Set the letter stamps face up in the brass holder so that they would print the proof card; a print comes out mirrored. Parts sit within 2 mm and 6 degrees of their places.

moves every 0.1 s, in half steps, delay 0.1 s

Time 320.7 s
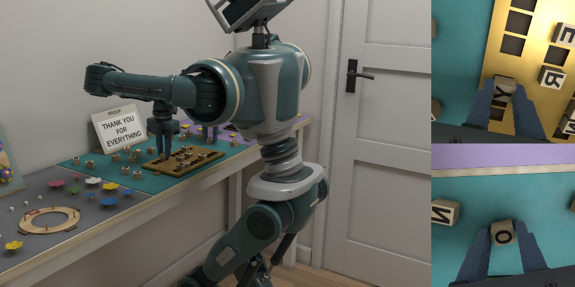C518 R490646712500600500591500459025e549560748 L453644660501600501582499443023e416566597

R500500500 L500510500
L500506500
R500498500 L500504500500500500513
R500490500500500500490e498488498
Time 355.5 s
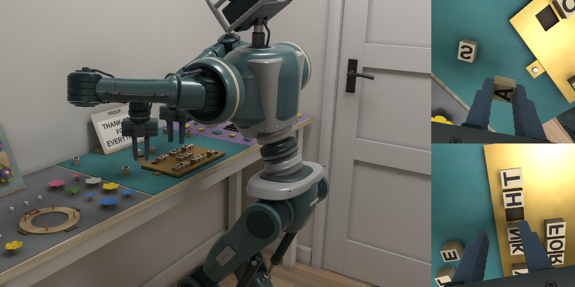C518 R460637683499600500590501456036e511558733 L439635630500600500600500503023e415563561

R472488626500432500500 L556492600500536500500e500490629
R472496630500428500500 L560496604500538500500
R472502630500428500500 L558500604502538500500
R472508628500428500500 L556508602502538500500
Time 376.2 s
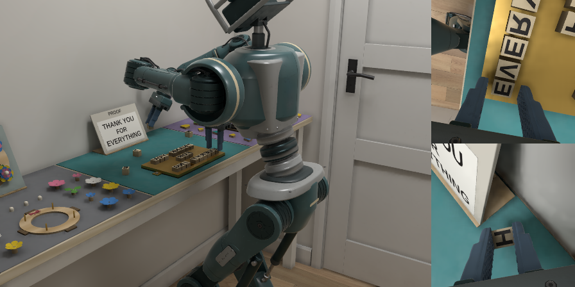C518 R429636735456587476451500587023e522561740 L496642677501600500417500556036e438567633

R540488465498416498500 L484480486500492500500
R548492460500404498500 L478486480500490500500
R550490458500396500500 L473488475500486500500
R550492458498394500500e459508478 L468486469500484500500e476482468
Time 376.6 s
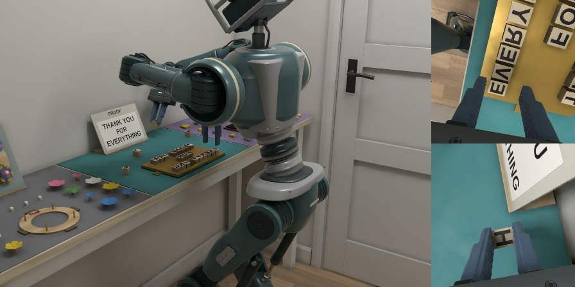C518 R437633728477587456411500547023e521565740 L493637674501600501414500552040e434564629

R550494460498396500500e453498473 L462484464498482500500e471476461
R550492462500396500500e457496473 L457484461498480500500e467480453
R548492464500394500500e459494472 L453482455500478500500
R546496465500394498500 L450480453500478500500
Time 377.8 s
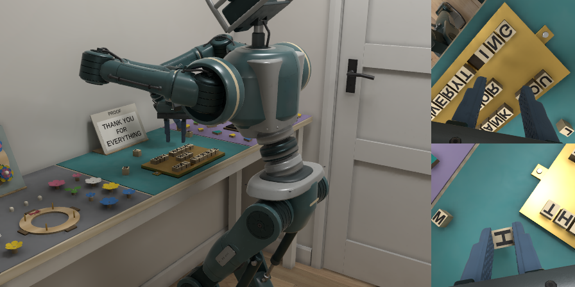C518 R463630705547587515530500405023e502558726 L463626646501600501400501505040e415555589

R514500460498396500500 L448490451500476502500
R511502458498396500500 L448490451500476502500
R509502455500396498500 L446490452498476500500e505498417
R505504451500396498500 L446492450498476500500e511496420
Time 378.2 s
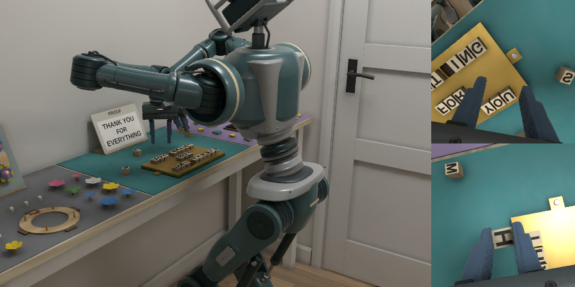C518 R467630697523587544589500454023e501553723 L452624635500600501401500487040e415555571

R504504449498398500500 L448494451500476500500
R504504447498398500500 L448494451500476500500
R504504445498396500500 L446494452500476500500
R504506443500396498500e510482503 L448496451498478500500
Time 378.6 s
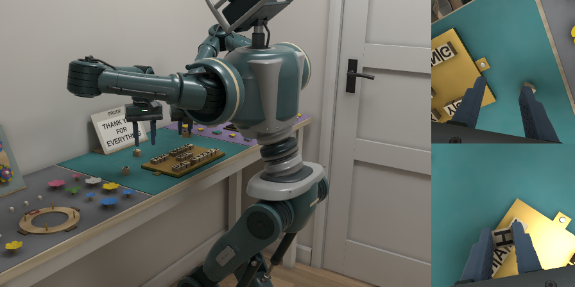C518 R468631686485587547595500530023e501549722 L440622624500600501405501469040e418556553

R505506441500396498500e515482506 L448498451498478500500
R505506437498396500500e522484514 L448498451500476500500
R507506435498398500500 L451498455500476502500
R509506435500396500500 L455500459498480502500
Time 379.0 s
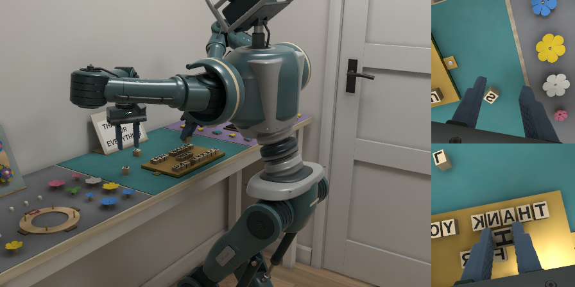C518 R469632673456587523546500589023e504545723 L429621614501600501412501453040e424559539

R511508436500396498500 L460500462498482500500
R513510434498394498500e523474505 L464502468500484500500
R513510436498396500500e509462487 L471502473500486500500
R514514442498406500500e493468477 L475500477500490500500
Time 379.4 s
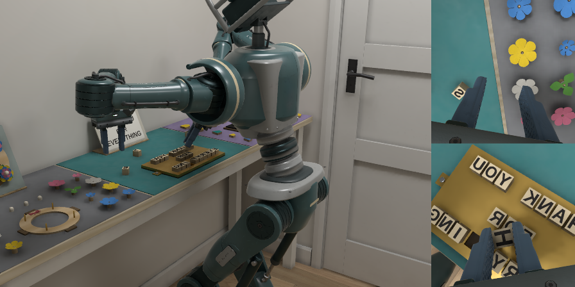C518 R471634659453587485471500596023e509541726 L420621606500600500419500441040e428562531

R513518450500420500500e481478470 L482500482500492500500
R510516465500442500500e481484470 L487500489
R508512479500462500500 L491500495500496500500
R505506491500482500500
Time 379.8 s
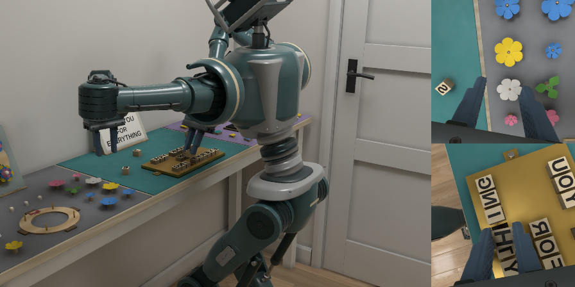C518 R474637648469587462422500563023e506536720 L416622602500600500423501436040e431564528

hold
hold
R498500496
R495500494
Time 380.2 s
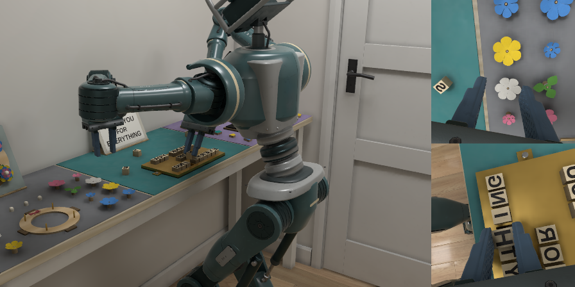C518 R474638647472587459417500556023e505535718 L415621601500600500424501435040e431564528

R498510496498502502500
R500520498
R500522500500500500500
R500518500
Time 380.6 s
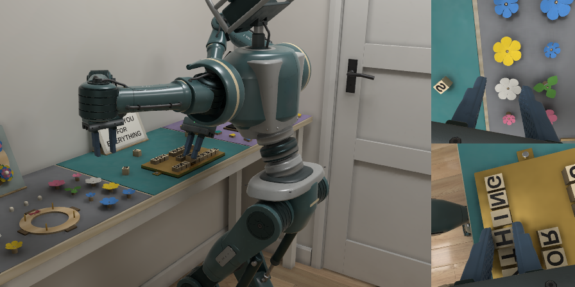C518 R474640646471586459418499557023e504539720 L415621602500600500424501435040e431564528

R502514500
R500512500e500524514
R500512500e500526514
R500512500e499524512
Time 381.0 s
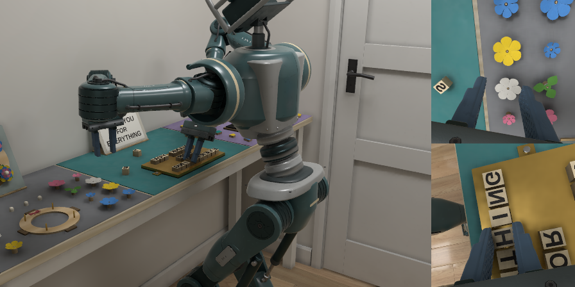C518 R474643646471586459418499557023e503544722 L415621602500600500424501435040e431564528

R500508500e501514508
R500504502500500500513e500506502
hold
R500500500
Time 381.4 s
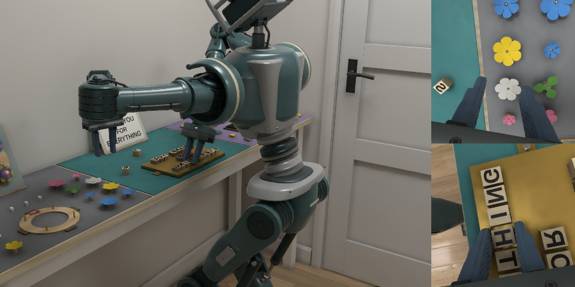C518 R474645646471586459418499557031e503547723 L415621601500600500424501435040e431564528

hold
R500498500
R500490500
R500478500500502500500
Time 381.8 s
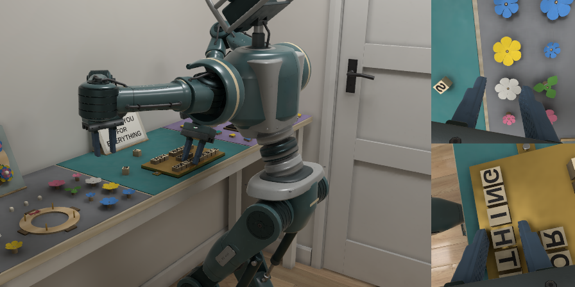C518 R474644646471586459418499557036e503547723 L415621601500600500424501435040e431564528

R500460500504512498500
R498444502507528493540
R501438506513552487540
R501436508516572480540e504426447
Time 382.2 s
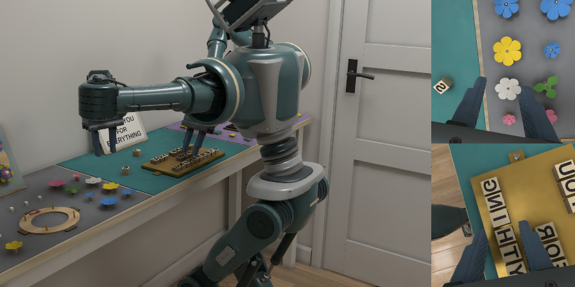C518 R474635647468589467427500568042e505538720 L415621601500600500424501435040e431564528

R503432510515588474540e507422435
R505428508513598470535
R511428505506600467500
R514430502500600466500 L500500500
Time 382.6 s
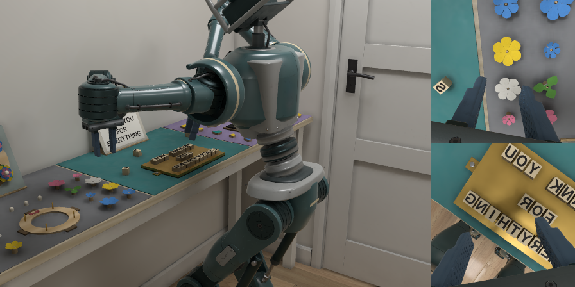C518 R475620648475597496486500599078e507522708 L415621601500600500424501435040e431564528

R514434498494592468500e517478490
R511442495491578473500e518484498
R508460497492554481500e512490503
R504476500495534489500e509496505
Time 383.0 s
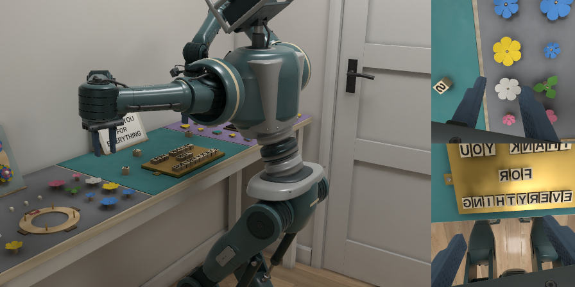C518 R477606648496600502547500588090e510517706 L415621601500600500424501435040e431564528

R502488500497516494500
hold
R500500500500500500500
R500502500
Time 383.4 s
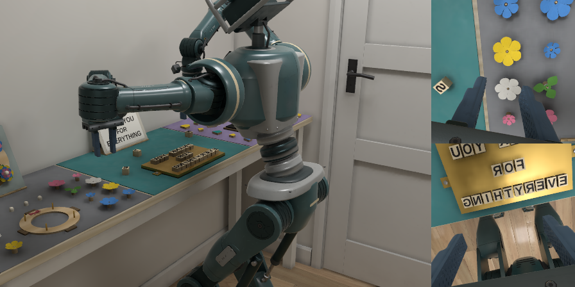C518 R478604648500600500557500582090e512517706 L415621601500600500424501435040e431564528

hold
hold
hold
hold
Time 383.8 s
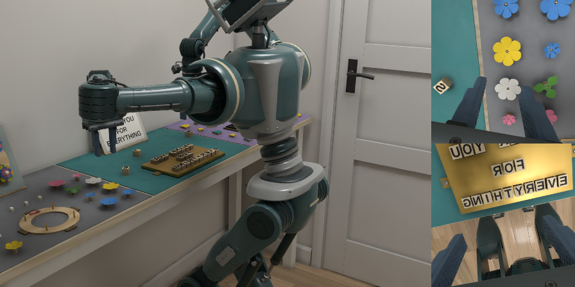C518 R478604648500600500557500582090e512517706 L415621601500600500424501435040e431564528

hold
hold
hold
hold
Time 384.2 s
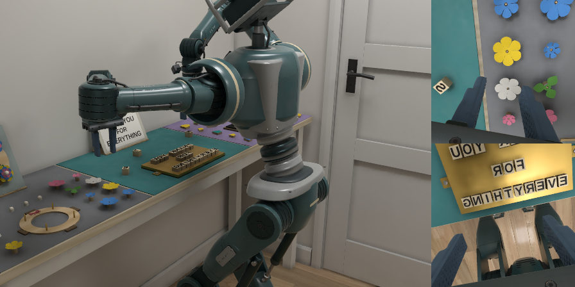C518 R478604648500600500557500582090e512517706 L415621601500600500424501435040e431564528

done
